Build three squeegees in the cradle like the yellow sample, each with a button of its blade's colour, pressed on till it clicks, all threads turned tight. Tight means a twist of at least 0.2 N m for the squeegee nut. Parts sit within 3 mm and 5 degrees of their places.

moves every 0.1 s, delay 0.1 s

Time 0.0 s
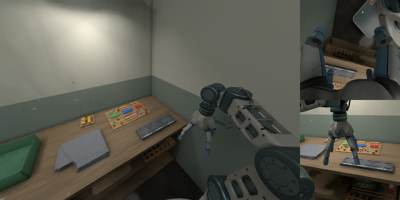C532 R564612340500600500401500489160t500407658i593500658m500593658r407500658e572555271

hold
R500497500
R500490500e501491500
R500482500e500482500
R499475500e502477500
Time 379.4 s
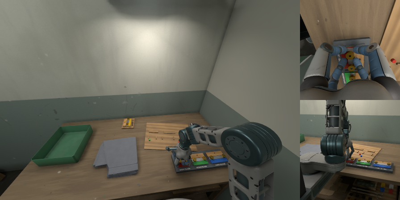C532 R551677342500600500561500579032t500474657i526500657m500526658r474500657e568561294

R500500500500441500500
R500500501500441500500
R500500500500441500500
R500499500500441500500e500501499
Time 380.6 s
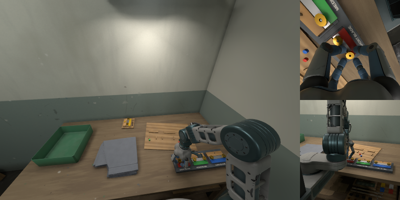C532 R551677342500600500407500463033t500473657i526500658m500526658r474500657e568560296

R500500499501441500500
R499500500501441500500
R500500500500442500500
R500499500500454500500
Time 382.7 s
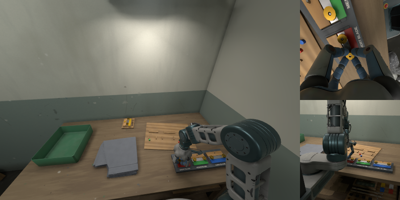C532 R551677342500600500404500472017t500483656i517500657m500519657r481500657e568560295

R500499501500558500500
R500500501500558500500
R500500501500558500500
R500500501500558500500
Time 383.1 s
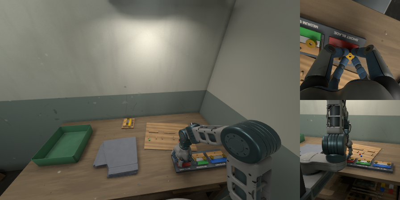C532 R551677342500600500410500545017t500483656i517500657m500519657r481500657e568560295

R500500501500558500500e500503497
R500500501500559500500
R500500501501559500500
R500500501500558500500
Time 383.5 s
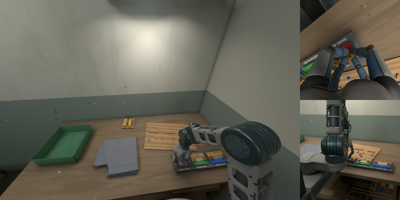C531 R551677342500600500486500599017t500483656i517500657m500519657r481500657e568561295

R500500501500558500500
R501500501500558500500
R501500500501558500500e500503496
R501500500501558500500
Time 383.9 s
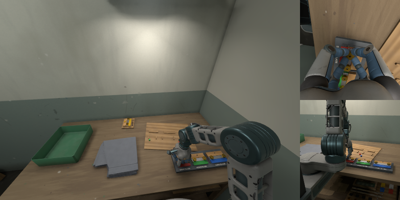C532 R551677342500600500565500576017t500483656i517500657m500519657r481500657e568561294

R501500500500558500500
R500500501500558500500
R500500500500559500500
R501500500500558500500e500503496
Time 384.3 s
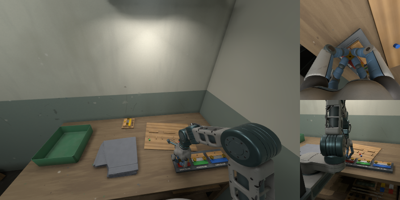C532 R551677342500600500600500501017t500483656i517500657m500519657r481500657e568562293

R500500500500558500500
R500500499500558500500
R500500500500554500500
R500500500500535500500
